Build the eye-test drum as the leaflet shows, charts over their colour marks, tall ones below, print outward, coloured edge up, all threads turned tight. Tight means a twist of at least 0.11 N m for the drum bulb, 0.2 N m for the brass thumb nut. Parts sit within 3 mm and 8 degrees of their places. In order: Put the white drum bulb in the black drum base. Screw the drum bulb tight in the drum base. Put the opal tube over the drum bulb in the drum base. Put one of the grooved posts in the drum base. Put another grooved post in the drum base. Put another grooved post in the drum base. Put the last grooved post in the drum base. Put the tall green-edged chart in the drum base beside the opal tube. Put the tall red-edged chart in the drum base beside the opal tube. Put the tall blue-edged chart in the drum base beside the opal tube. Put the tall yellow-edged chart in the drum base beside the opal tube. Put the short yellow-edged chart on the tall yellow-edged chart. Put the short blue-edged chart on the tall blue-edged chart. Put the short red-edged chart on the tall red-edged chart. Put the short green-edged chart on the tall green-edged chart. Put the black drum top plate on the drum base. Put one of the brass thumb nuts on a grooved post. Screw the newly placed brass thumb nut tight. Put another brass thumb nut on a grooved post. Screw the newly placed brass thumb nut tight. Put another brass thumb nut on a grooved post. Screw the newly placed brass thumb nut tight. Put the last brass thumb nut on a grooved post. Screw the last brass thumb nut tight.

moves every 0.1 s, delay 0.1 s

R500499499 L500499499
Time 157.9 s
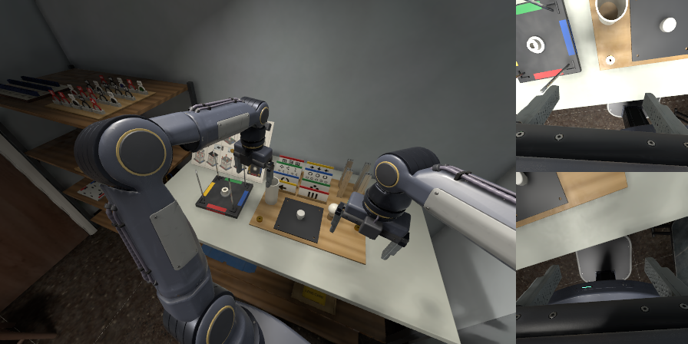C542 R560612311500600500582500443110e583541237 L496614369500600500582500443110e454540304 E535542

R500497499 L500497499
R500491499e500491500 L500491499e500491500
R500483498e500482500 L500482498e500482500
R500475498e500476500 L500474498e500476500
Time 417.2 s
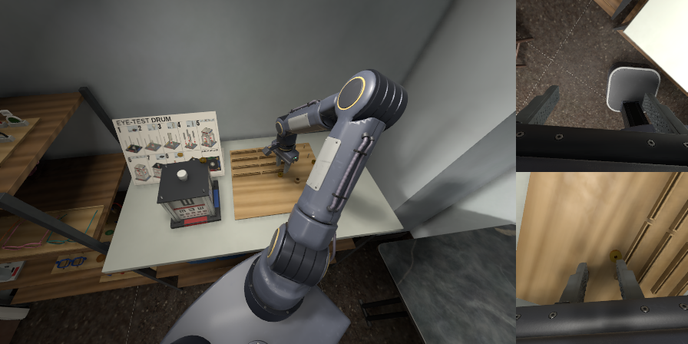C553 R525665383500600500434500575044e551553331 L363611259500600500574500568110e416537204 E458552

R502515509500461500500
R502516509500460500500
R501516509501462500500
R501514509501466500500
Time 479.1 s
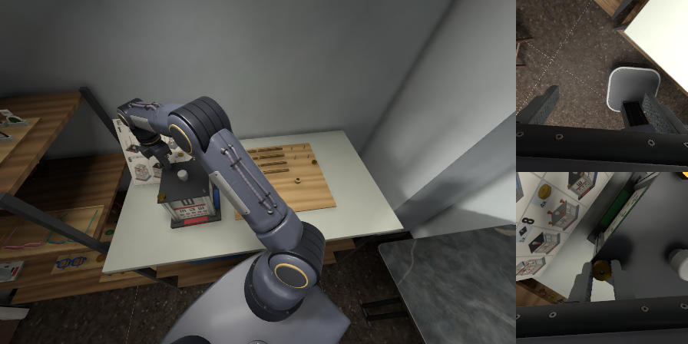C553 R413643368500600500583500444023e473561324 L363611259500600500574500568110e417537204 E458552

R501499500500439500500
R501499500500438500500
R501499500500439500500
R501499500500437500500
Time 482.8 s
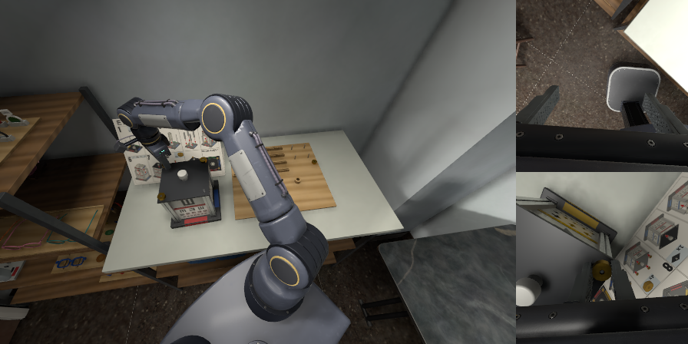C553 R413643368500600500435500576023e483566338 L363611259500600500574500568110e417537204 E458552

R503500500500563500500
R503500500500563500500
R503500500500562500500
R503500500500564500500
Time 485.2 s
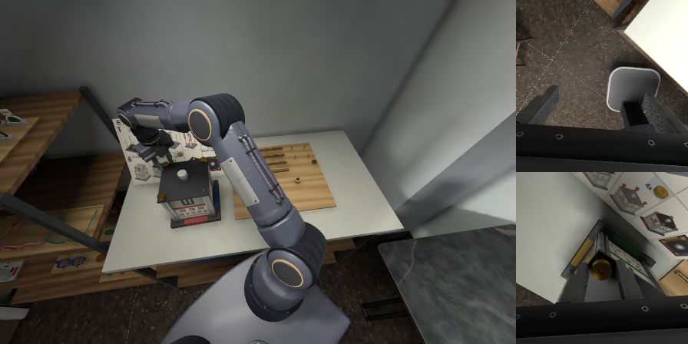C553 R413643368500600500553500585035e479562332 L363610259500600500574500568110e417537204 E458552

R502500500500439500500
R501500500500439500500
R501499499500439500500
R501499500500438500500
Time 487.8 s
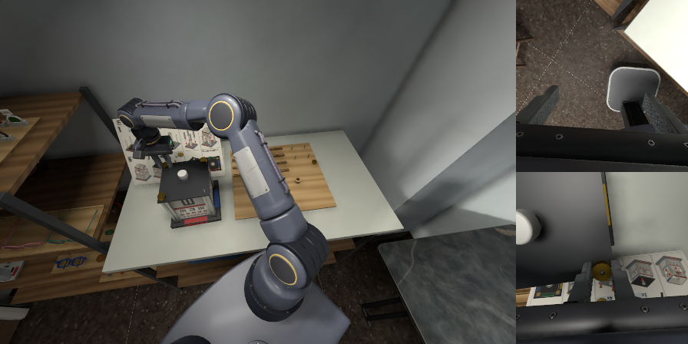C553 R413643368500600500400500500023e486569342 L363611259500600500574500568110e417537204 E458552

R502499500500563500500
R502499500500564500500
R503499500500562500500
R503499500500563500500
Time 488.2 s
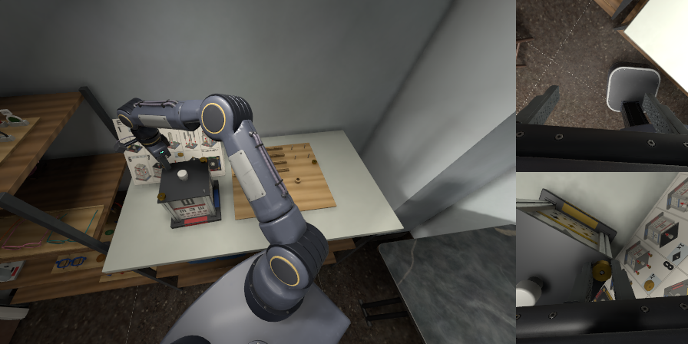C553 R413643368500600500437500577023e483566338 L363611259500600500574500568110e417537204 E458552

R503499500500563500500
R503499500500563500500
R503499500500564500500
R503499500500563500500
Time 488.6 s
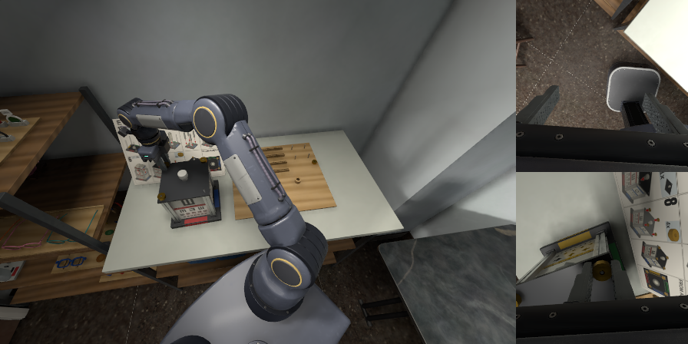C553 R413643368500600500519500598023e481564334 L363611259500600500574500568110e417537204 E458552

R503499500500564500500e494498493
R503499499500564500500
R503500499500563500500
R503500499500563500500
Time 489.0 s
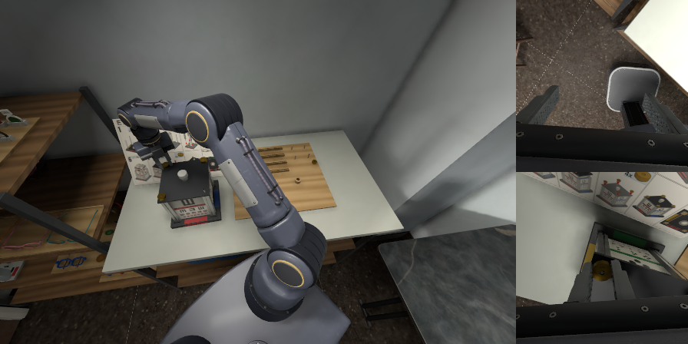C553 R413643368500600500588500547023e478562331 L363611259500600500574500568110e417537204 E458552

R503500499500564500500
R502500499500563500500
R502500499500561500500
R502499499500550500500
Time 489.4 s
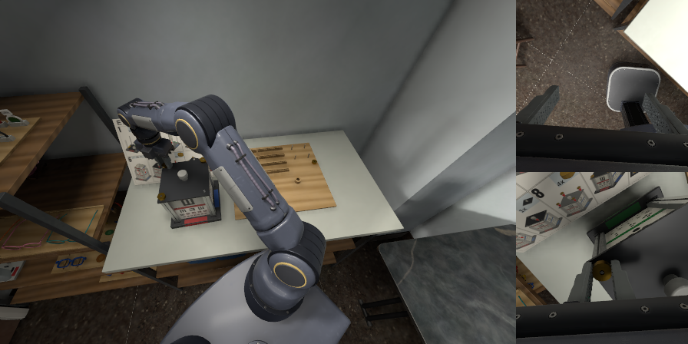C553 R413644368500600500592500461023e475561326 L363611259500600500574500568110e417537204 E458552

R502499499500534500512
R502499499500506500500
R502499499500480500500
R502499499500459500500
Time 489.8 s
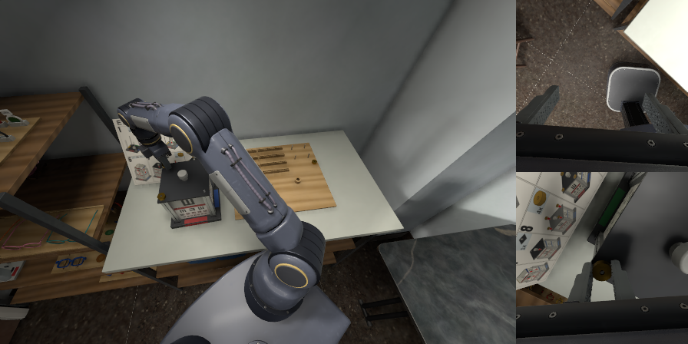C553 R413644368500600500576500435023e473561323 L363611259500600500574500568110e417537204 E458552

R502499499500447500500
R502500499500443500500
R502500499500441500500
R502500499500441500500
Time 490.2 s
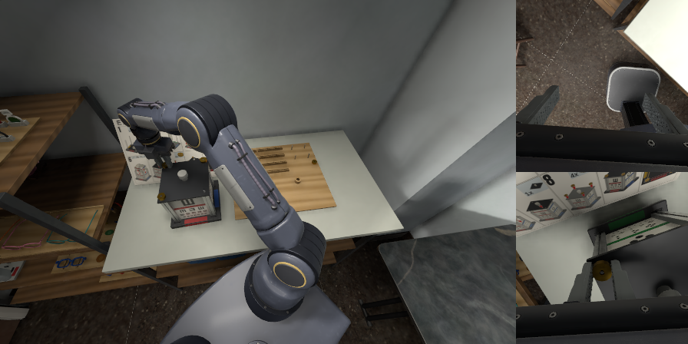C553 R413644368500600500600500501027e476561327 L363611259500600500574500568110e417537204 E458552

R501499500500442500500
R501499500500441500500
R501499499500441500500
R501499499500443500500
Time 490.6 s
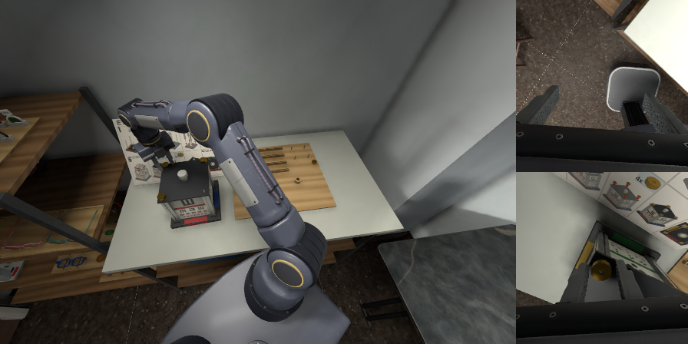C553 R413644368500600500566500575035e479562331 L363611259500600500574500568110e417537204 E458552

R501499499500445500479
R501499500500454500500
R501499500500468500500
R501499500500483500500
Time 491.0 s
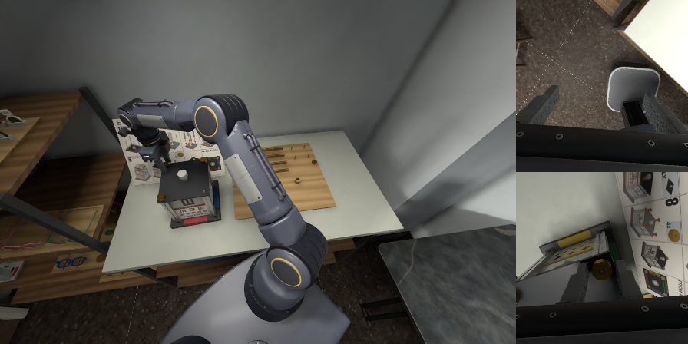C553 R413644368500600500502500600035e481564335 L363611259500600500574500568110e417537204 E458552

hold
hold
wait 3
R501500500500513500500
R501500500500528500500
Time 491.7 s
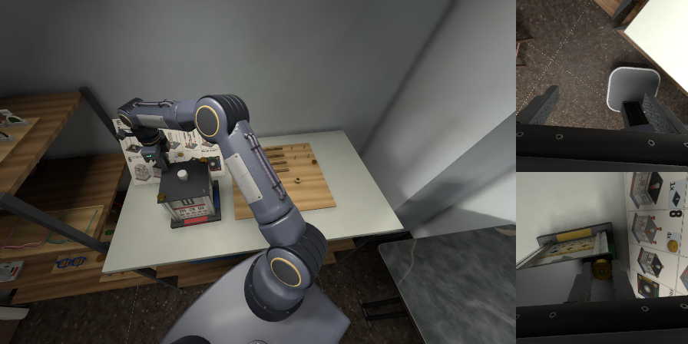C553 R413643368500600500492500600024e481564335 L363611259500600500574500568110e417537204 E458552

R501500500501542500500
R501500500501551500500
R501500500500556500500
R501500500500558500500
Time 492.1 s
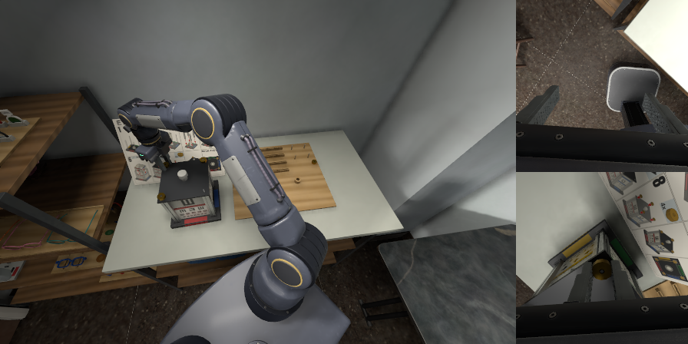C553 R413643368500600500543500590023e480563333 L363611259500600500574500568110e417537204 E458552

R501500500501558500500
R502500500501557500500
R502500501500558500500
R502500501500556500500
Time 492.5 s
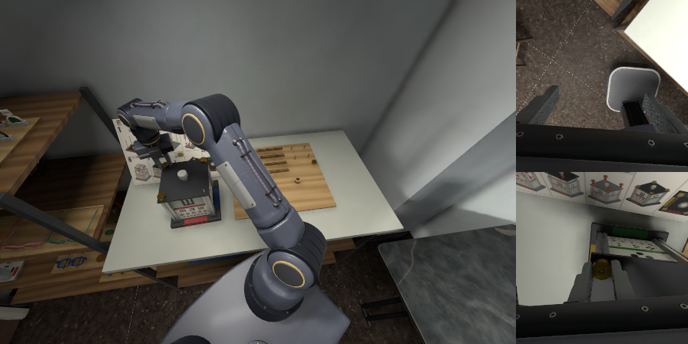C553 R413644368500600500596500529023e477561329 L363611259500600500574500568110e417537204 E458552

R502500501500552500500
R502500501501544500500e495500495
R502500501501536500500
R503500501500528500500
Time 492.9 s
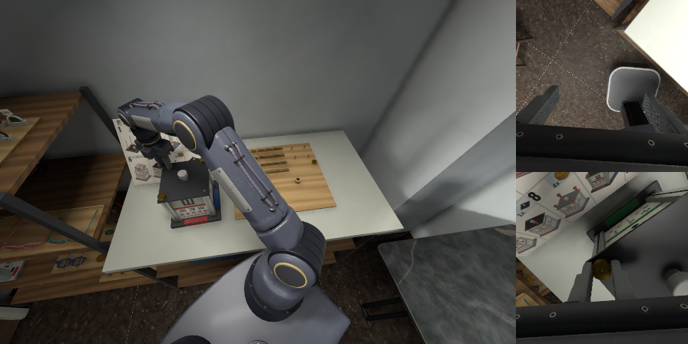C553 R413644368500600500591500459023e474561325 L363611259500600500574500568110e417537204 E458552

R503500501500516500500
hold
hold
hold
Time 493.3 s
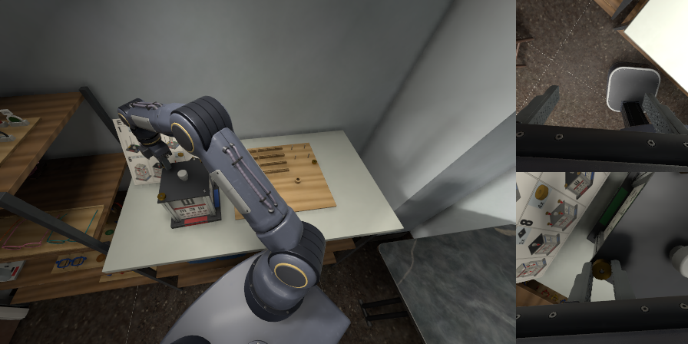C553 R413644368500600500577500436023e474561324 L363611259501600500574500568110e417537204 E458552

R503500500500511500500
R503500500500524500500
R503500500500537500500
R503500500500545500500
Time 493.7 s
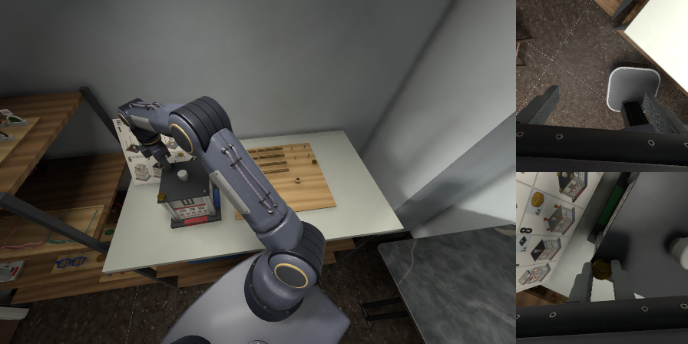C553 R413644368500600500566500425023e473561323 L363611259501600500574500568110e417537204 E458552

R503500500500545500500
R503500500500539499500
R503500500500532499500
R503500500500525499500
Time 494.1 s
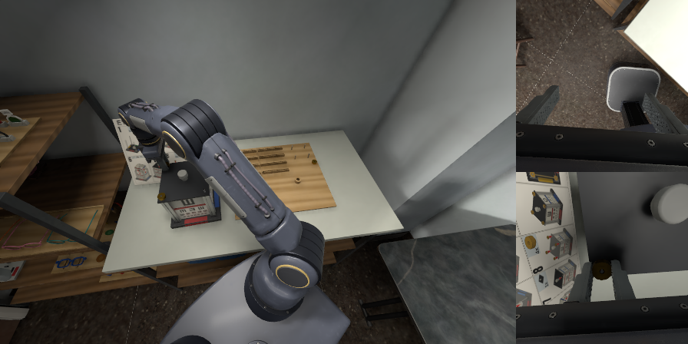C553 R413644368500600500513500401023e470561320 L363611259500600500574500568110e417537204 E458552

R503500500500515500500
hold
hold
R502500500501501500514
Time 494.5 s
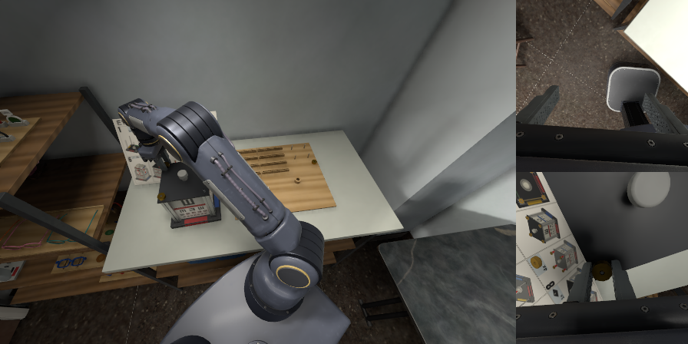C553 R413644368500600500490500401024e469561319 L363611259500600500574500568110e417537204 E458552

hold
hold
hold
hold
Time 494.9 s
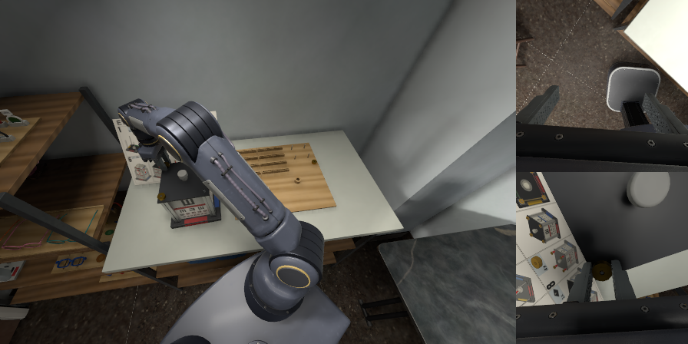C553 R413644368500600500489500401024e469561319 L363611259500600500574500568110e417537204 E458552

hold
R500496499
R501485499
R503472500500500500508
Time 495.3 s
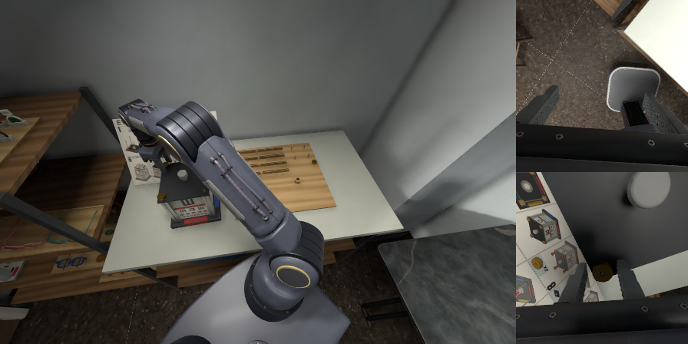C553 R413644368500600501489501401038e469561319 L363611259500600500574500568110e417537204 E458552

R511468502500499500500
R520472505500497500500
R535481509500493500500
R548490513500489500500
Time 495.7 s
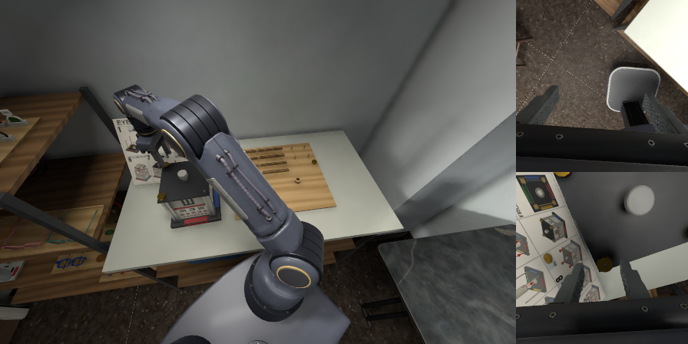C553 R417632369500600501491501400046e474556318 L363611259500600500574500568110e417537204 E458552

R559501515499483500500
R562508515499477500500
R562514515500473500500
R562517516501470499500
